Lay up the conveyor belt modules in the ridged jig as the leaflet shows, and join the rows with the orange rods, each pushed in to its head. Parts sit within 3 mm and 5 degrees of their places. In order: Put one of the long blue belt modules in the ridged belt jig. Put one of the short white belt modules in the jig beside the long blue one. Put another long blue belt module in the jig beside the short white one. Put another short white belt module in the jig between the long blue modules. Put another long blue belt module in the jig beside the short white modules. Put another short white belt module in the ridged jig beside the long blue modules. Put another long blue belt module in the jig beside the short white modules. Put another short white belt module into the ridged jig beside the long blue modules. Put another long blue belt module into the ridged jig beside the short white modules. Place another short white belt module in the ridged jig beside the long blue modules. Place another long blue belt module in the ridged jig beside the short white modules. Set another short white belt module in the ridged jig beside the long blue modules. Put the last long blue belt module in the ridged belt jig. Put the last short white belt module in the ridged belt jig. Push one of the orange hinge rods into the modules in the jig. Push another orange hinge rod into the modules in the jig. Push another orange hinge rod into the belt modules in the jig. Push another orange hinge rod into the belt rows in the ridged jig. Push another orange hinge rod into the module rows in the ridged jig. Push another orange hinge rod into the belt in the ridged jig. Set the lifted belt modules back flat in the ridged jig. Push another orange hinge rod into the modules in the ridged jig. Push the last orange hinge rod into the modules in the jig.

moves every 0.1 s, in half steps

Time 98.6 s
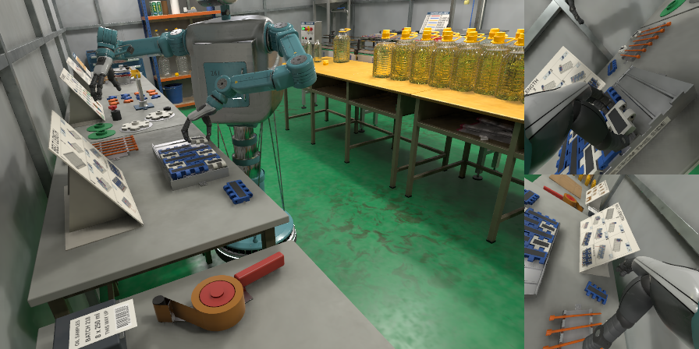C526 R348566586500600500483500402096t515475615i521619615m504620617e329537677 L429611568487599495595514529055t515489624i521418626m504420625e529554561

L500510500
L500510500
L500510500
L500510500
L500508500
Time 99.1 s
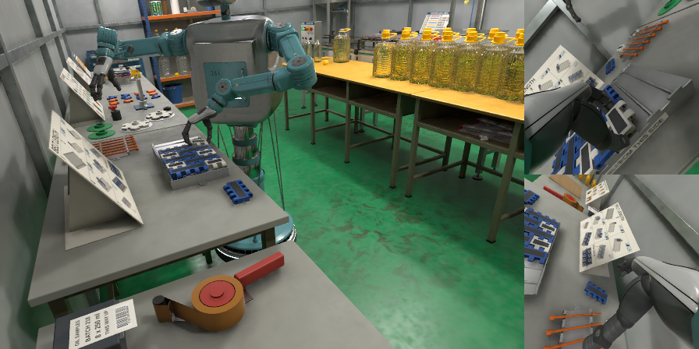C526 R348566586500600500483500402096t515475615i521619615m504620617e329537677 L429613568487599495595514528055t515489624i521418626m504420625e529556561

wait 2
Lt500493500i499504500m500503500
Lt500498500i500501500m500501500
Lt500501500i500499500m500499500
Lt500501500i500499500
Lt500502500i500498500m500498500
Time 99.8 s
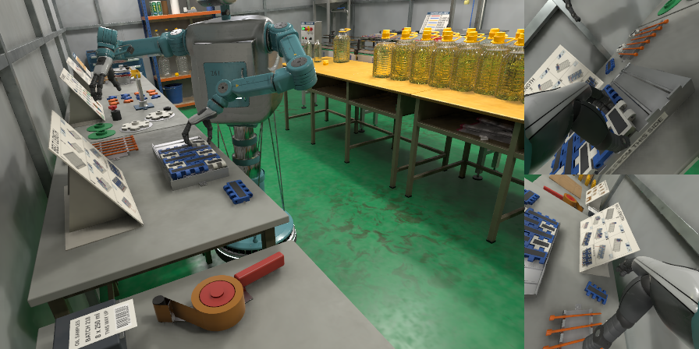C526 R348566586500600500483500402096t515475615i521619615m504620617e329537677 L429614568487599495595514528058t515491624i521417626m504419625e529556562

Lt500502500i500497500m500497500
Lt500505500i500494500m500492500
Lt500505500i500493500m500489500
Li500496500m500489500
Lm500490500
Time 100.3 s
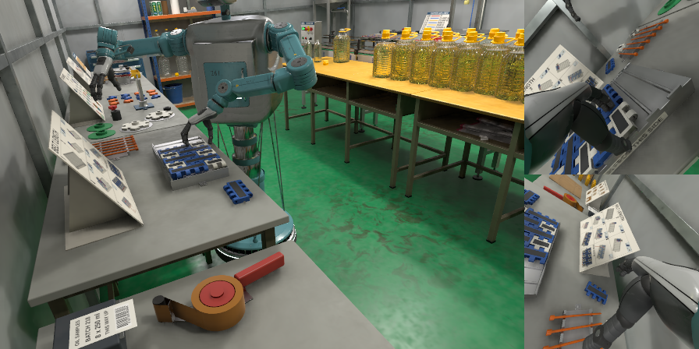C526 R348566586500600500483500402096t515475615i521619615m504620617e329537677 L429614568487599495595514529073t515496624i521410626m504408625e529556562

L498498501m500499500
L500488500m500503500
L500478500
L500476500e499478494
L500476500m500501500
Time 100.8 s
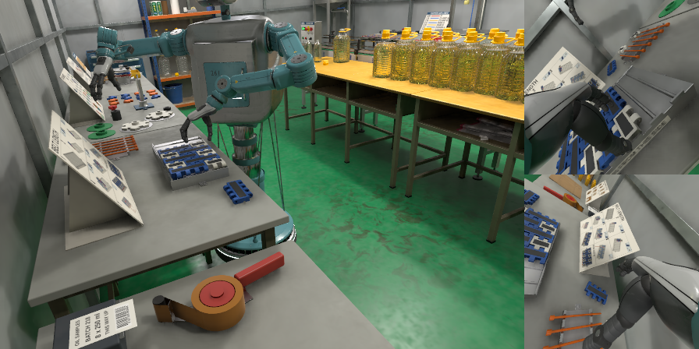C526 R348566586500600500483500402096t515475615i521619615m504620617e329536677 L429609568487599495595514529072t515497624i521410626m504409625e529554561

L500482500
L500488500
L500494500
hold
hold
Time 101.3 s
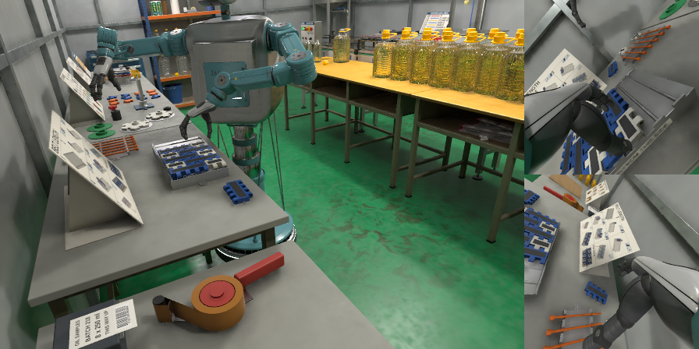C526 R348566586500600500483500402096t515475615i521619615m504620617e329536677 L429607568487599495595514529072t515497624i521410626m504409625e529551560

R497510493 L507500486t500503500i500497500m500497500
R491524484500502500500 L514500472500498500500t500508500i500491500m500492500
R488536477500512500500 L522502451500490500500t500513499i500490500m500486500
R484544474501524502500 L529502437499480498500t500516497i500484496m500483498
R486544473499532503500 L533500435501470497500t500517494i500483493m500482494
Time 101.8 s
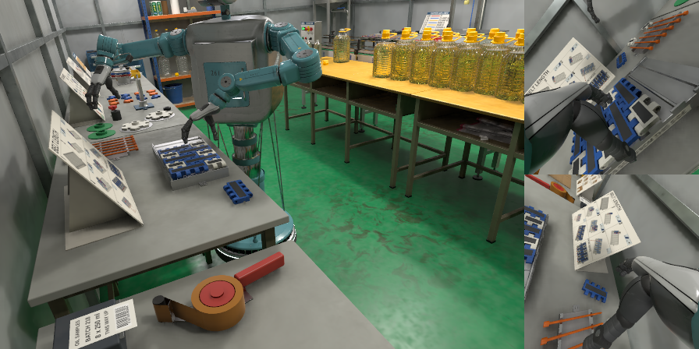C526 R346573582500600501474500403096t515475615i521619615m504620617e329539673 L434607559488599494593513535096t515509623i521398625m504396625e533550561

R487540475499536503500 L530500439501464497500t501517492i500483491m500484492
R485536476499538503500 L527500442498462496500
R485538476500538504500 L525502443498462496500t499506496
R487538475502536504500 L526500440498462496500t499502498e499498498
R487536475502536504500 L527500442500462496500e497494497
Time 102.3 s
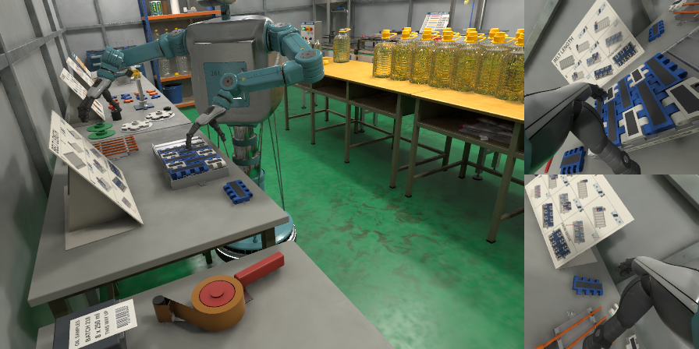C526 R342584575497600501440500420096t515475615i521619615m504620617e331546663 L442608541494599491573511567096t515526615i521381616m504380617e536551561

R488538477502538504500 L527500442501462497500
R488538477501538502500 L525500443501462497500
R487538475501536502500 L527502442500462496500
R485538476502536504500 L527500442500462496500
R485538476502536504500 L527500442501462497500
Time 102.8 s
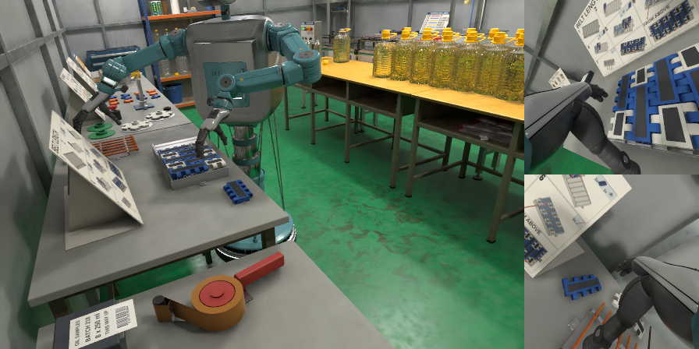C526 R338595568496600504416499445096t515475615i521619615m504620617e335552651 L450608526500600491545508589096t515526615i521381616m504380617e534551561

R487536475502536504500 L527500442501462497500
R487538475501536502500 L525502443501462497500e478494494
R487538475501536502500 L526500440501462497500
R485538476501536502500e529512452 L526500440501462497500
R487536475501536502500 L527500442501462497500
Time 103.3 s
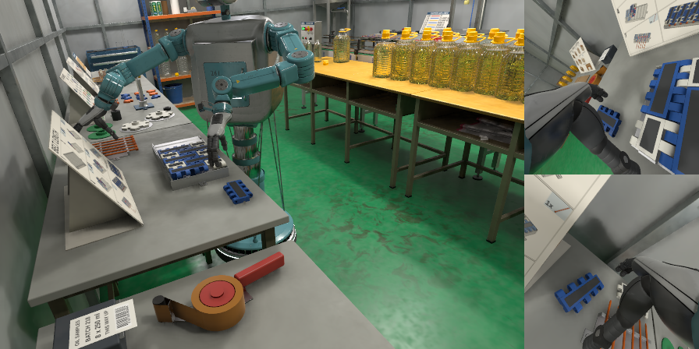C526 R334605562497600507403499476096t515475615i521619615m504620617e343557638 L457608510505600494511505599096t515526615i521381616m504380617e528551560

R486538473502538504500 L527500442501462497500
R486540473502536504500 L526500440503462497500
R484542474501524502500 L526502440503464497500
R485540476500514500500 L527504442501464497500
R489530481 L528508440502464499500
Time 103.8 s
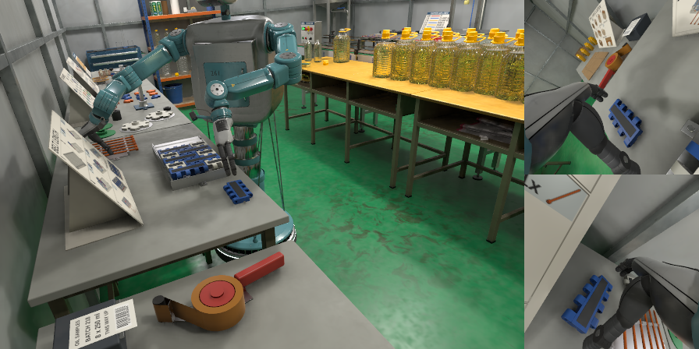C526 R330616555498600509400498500096t515475615i521619615m504620617e354560625 L464609494508600500477502597096t515526615i521381616m504380617e517551559

R492520486 L528516440502466499500
R494512492 L523528453499478498500
L513538470497490499500
R501502497 L506536484
L502528495
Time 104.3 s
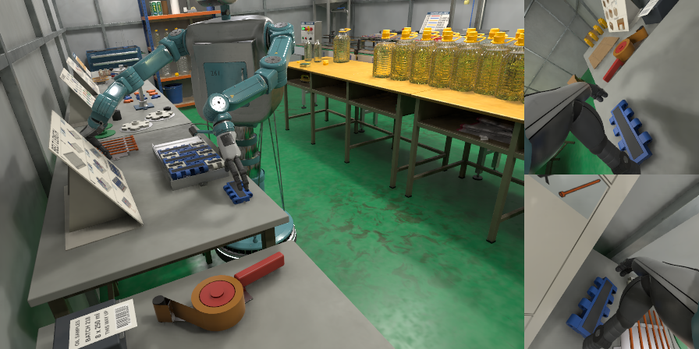C526 R329618554498600509400498500096t515475615i521619615m504620617e356561623 L469616485509600502463502593096t515526615i521381616m504380617e505553561

L500516500
L498508501500500500500
hold
hold
hold
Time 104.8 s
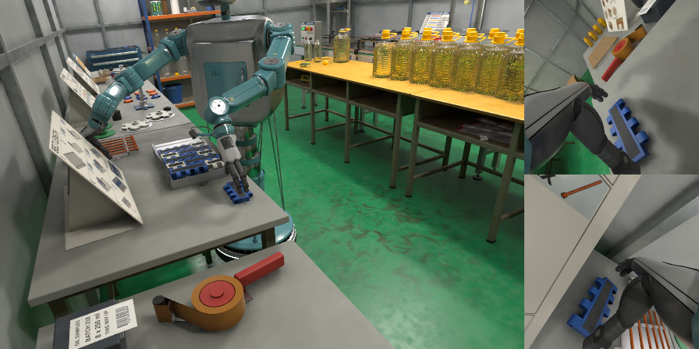C526 R329618553498600508400498500096t515475615i521619615m504620617e356561623 L469618485509600501463502593096t515526615i521381616m504380617e503554561

R499512503
R499524503
R501534502
R500534500
R500526500
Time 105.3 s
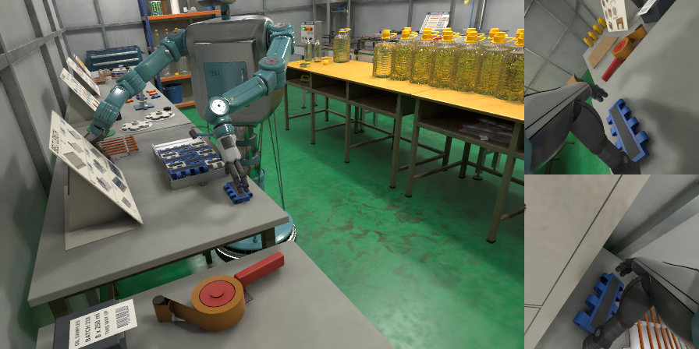C526 R329625554498600509400498500096t515475615i521619615m504620617e358563622 L469618485509600501463502593096t515526615i521381616m504380617e503554561

R500518500
hold
hold
hold
Rt500503502i500496503m500495503
hold
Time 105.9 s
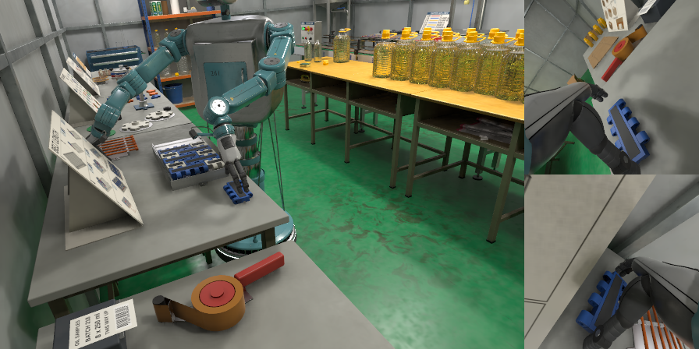C526 R329626554498600508400498500096t515476616i521618617m504617619e359564622 L469618485509600501463502593096t515526615i521381616m504380617e504554561

Rt500504502i500496503m500495503
Rt500503502i500495503m500496503
Ri500495503m500496503
Rt500502502i500495503m500496503
Rt500497499i500501500m500495503
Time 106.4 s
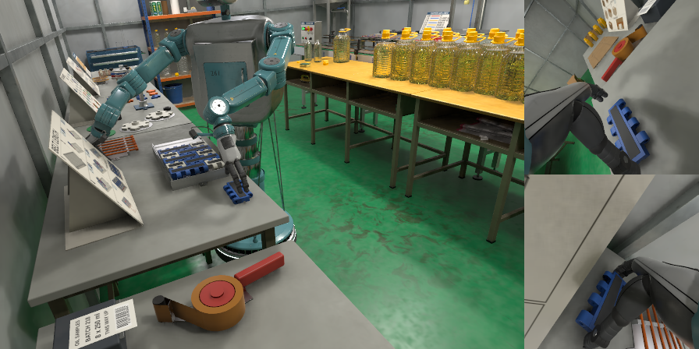C526 R329626554498600508400498500096t515479618i521613620m504612623e359564622 L469618485509600501463502593096t515526615i521381616m504380617e503554561

Rt500500499i500499501m500499500
R500502500502502499500t500505501i500496501m500499499
Rt500510503i500493502m500499499
R500500500500500500500m500498500
Rm500496501
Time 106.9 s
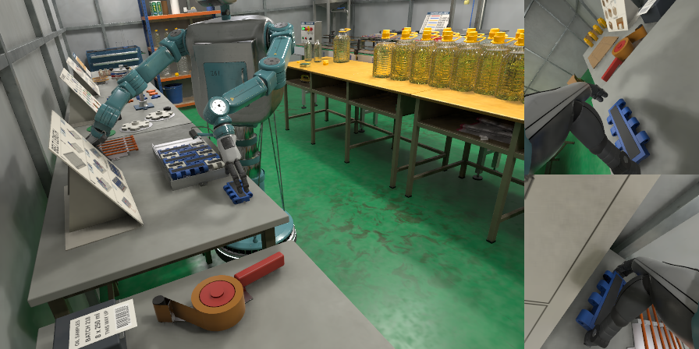C526 R329626554498600509400498500096t515481619i521612620m504612622e359564622 L469618485509600501463502593096t515526615i521381616m504380617e504554561

Rt500505502i500493503
hold
hold
R512492502
R526484504
R542470506501498502500
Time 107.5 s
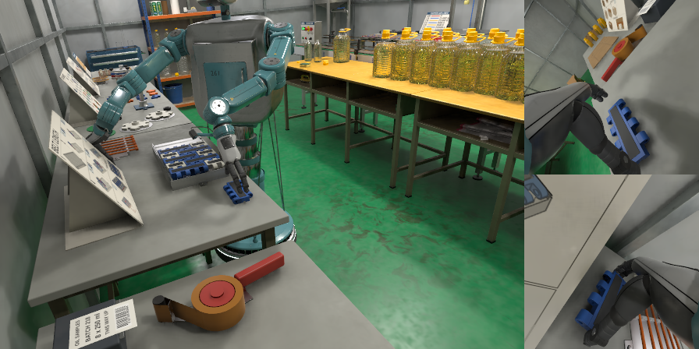C526 R333624555498600509400498500096t516481619i521613620m504612622e358564623 L469618485509600501463502593096t515526615i521381616m504380617e503554561

R559456509500494500500e481492512
R573446512500490500500t498505501e480488513
R583442514502486499500
R592446517502484499500
R598454519502484499500
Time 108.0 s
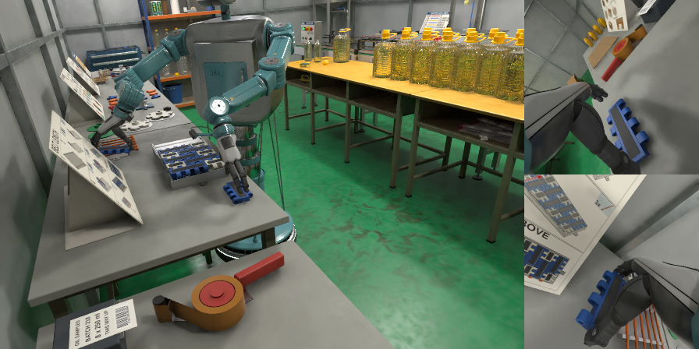C526 R354610558496600508401497488096t515482619i521613620m504612622e355563626 L469618485509600501463502593096t515526615i521381616m504380617e503554561

R602466523502484499500e506500493
R603476527502484499500e501474482
R604488529502484499500e501454473
R603494531502484499500e510450467
R604498533501484497500e521456463
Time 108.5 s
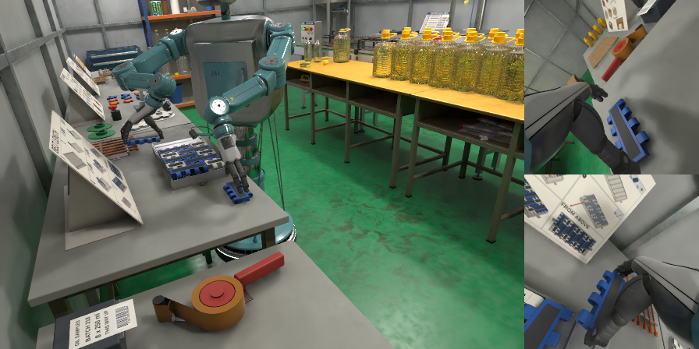C526 R381606566495600508404497474096t515482619i521613620m504612622e356556621 L469618485509600501463502593096t515526615i521381616m504380617e503554561

R604500533501484497500e532460458
R603500531502484499500e540466456
R600500530502484499500e549472457
R593502529502486499500t499503501i500492503m500495501e550478461
R581504526502490499500e551484467
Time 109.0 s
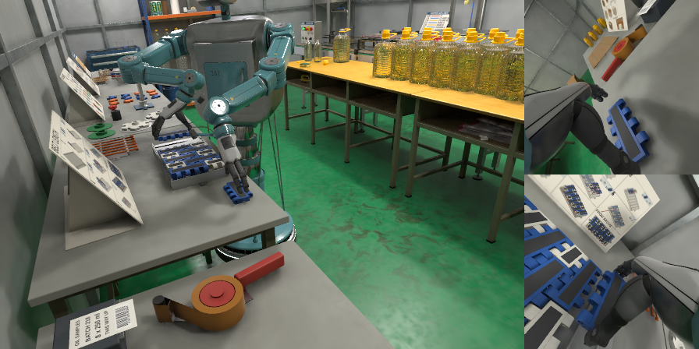C526 R405607573494600507408497461096t515481619i521613620m504612622e367548610 L469618485509600501463502593096t515526615i521381616m504380617e504554561

R563506519e545492474
R548510514e538498481
R528516510e524500490
R512516503499498498500e513496494
R503512501e505492496
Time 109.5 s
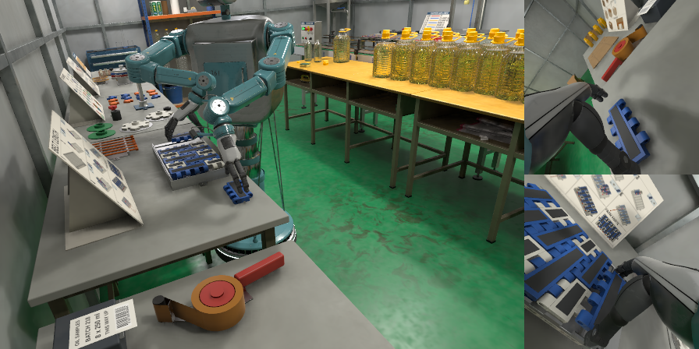C526 R416610577494600507409498459096t515481619i522612621m504611623e375547605 L469618485509600501463502593096t515526615i521381616m504380617e503554561

R500506500e503488497
Re505486496
R500500500
hold
hold
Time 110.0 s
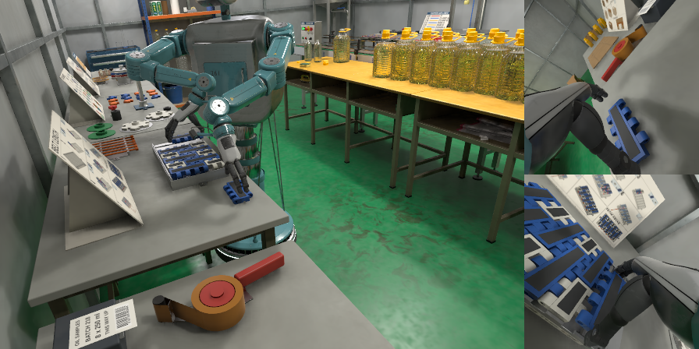C526 R416611577495600507409498459096t515481619i522612621m504611623e376545605 L469618485509600501463502593096t515526615i521381616m504380617e503554561

Re503492497
R500502500
R502506499e505486496
R501508502502500499500e509486496
R501508502e507490497
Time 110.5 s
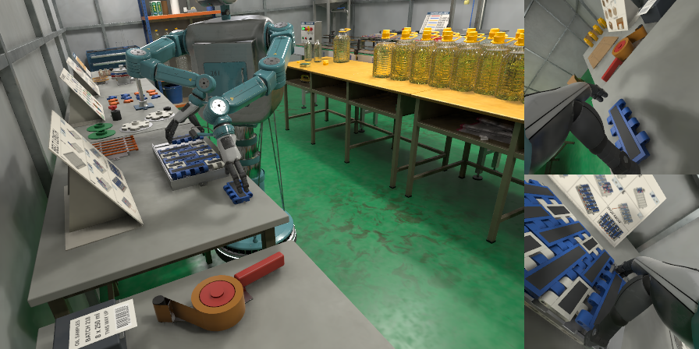C526 R416612577495600508409498459096t515481619i522612621m504611623e377542604 L469618485509600501463502593096t515526615i521381616m504380617e503554561

R501510502e506498498
R500510500
R499510498
R500510500
R500510500
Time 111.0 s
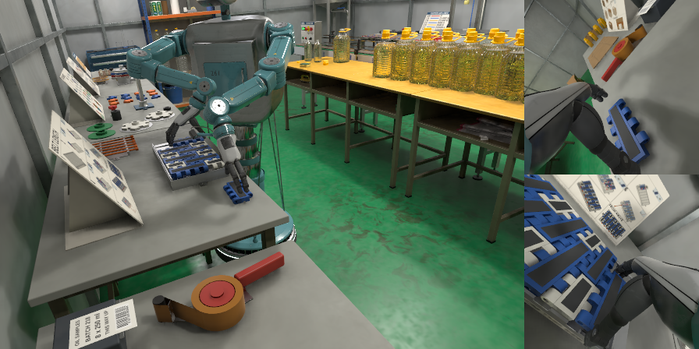C526 R416615577495600508409498459096t515481619i522612621m504611623e377543604 L469618485509600501463502593096t515526615i521381616m504380617e503554561

R500510500
R500506500
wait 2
Rt500502501i499496502m500498501
Rt500499500i500500501m500500501
Rt500499499i500501499m500501499
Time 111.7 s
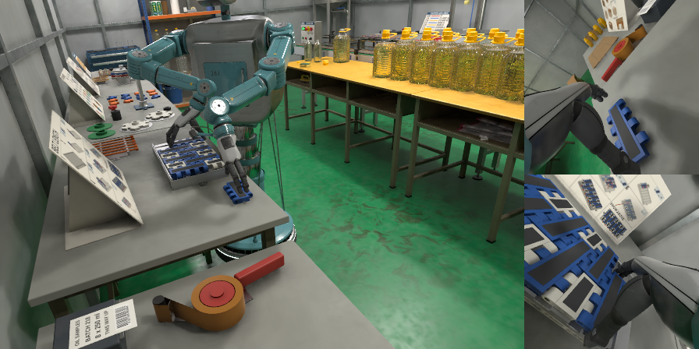C526 R416616577495600508409499459096t515480619i521614621m504612623e377544604 L469618485509600501463502593096t515526615i521381616m504380617e503554561

Rt500499499i500501499m500502498
Rt499498499i500502498m500502498
Rt500497499i500507496m500503498
Rt500494496i500509493m500506496
Rt500496497i500510491
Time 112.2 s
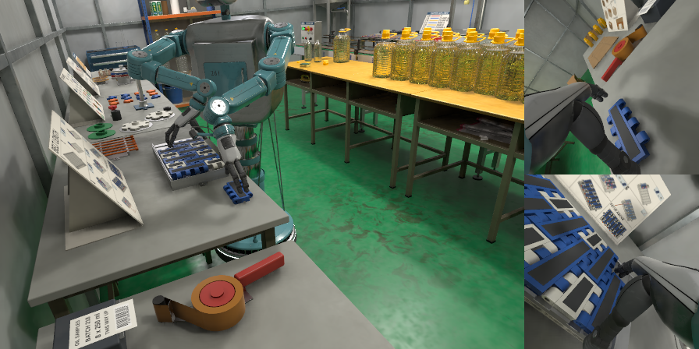C526 R416616577495600508409498459096t515475616i521619618m504617619e378544604 L469618485509600501463502593096t515526615i521381616m504380617e503554561

Rt498499498i500506495m500504497
Rt500501500i500500499
R500494500i500497502
R500484500
R500476500
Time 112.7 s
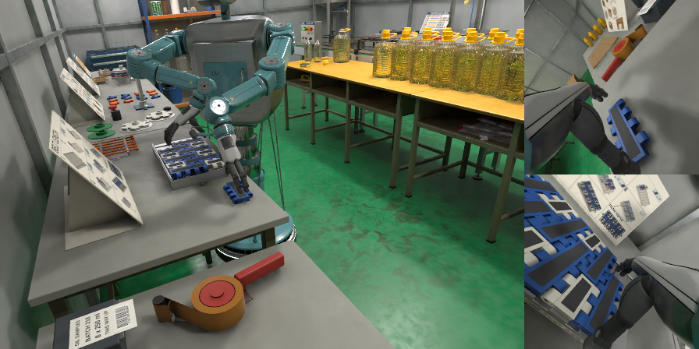C526 R416614577495600508409498459096t515475615i521619616m504620617e377543604 L469618485509600501463502593096t515526615i521381616m504380617e503554561

R500474500
R500480500
R500486500
R500492500
hold
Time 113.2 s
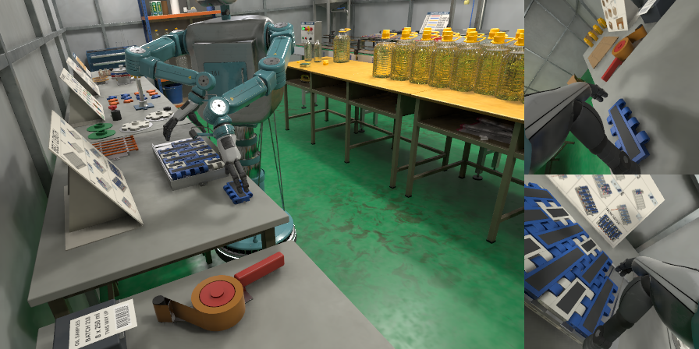C526 R416610577495600508409498459096t515475615i521619616m504620617e376541604 L469618485509600501463502593096t515526615i521381616m504380617e503554561

hold
hold
R487500499t500503503i500495504m500495504
R470500500t500510506i500489507m500489507
R446500502t500511506i500487507m500488507e459476516
R426500501500498500500t500509505i500486507m500487505e449458522
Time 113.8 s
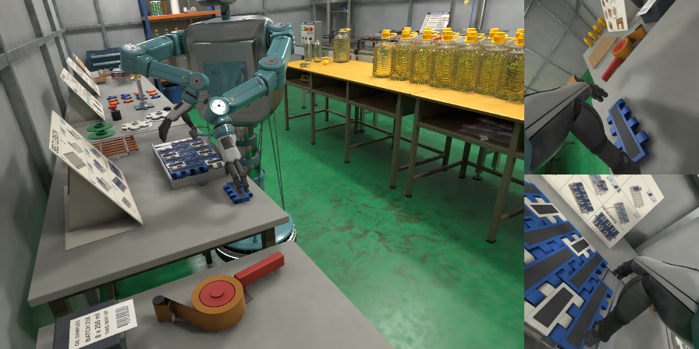C526 R408610577495600508409498459096t515483621i521608623m504609624e371538606 L469618485509600501463502593096t515526615i521381616m504380617e504554561

R407500501500496500500t500505503i500489504m500488502e433460536
R396500502497496499500t500506503i500491502m500489501e421470550
R392502503497494499500t500510502i500491500m500489500e416486563
R391502504497494499500t500512502i500491500m500495500e421494569
R390502502497494499500t500511501i500496500m500495500
